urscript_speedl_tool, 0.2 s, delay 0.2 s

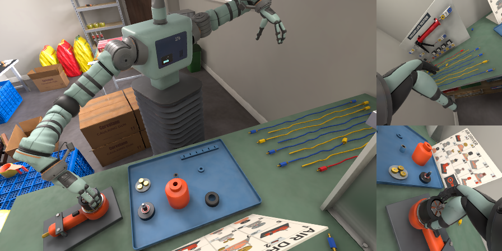R -366 510 299, -1 100 -1, 85 0 -53, 59, tips 13 3 105, 21 75 106, 6 74 106. L 309 247 813, 0 100 0, -68 0 74, 81, tips 13 10 103, 18 -89 104, 3 -90 105. Base. Camera 609, -6 64 77, 100 10 0

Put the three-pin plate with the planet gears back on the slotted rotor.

speedl(in_tool([0.000, -0.001, -0.010, 0.00, 0.00, 0.00]), a=5) # right
rq_move(33) # right
set_thumb([0.000, 0.005, 0.000]) # right
set_index([0.000, 0.000, 0.000]) # right
set_middle([0.000, 0.000, 0.000]) # right
speedl(in_tool([0.000, 0.000, 0.000, 0.00, 0.00, 0.00]), a=5) # left
rq_move(0) # left
set_thumb([0.000, 0.000, 0.000]) # left
set_index([0.000, 0.000, 0.000]) # left
set_middle([0.000, 0.000, 0.000]) # left
set_base([0.000, 0.000, 0.00])
